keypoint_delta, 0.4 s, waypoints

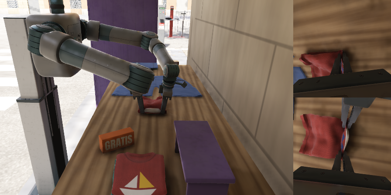R -21 572 1185, 16 97 17, -4 17 -98, 8. L 98 571 1179, -13 98 18, -4 17 -98, 8. Base. Camera 593, 0 38 92, 100 -1 0

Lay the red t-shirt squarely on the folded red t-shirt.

R502356562499506474499500482 L504357562497500482497506474 B500500500
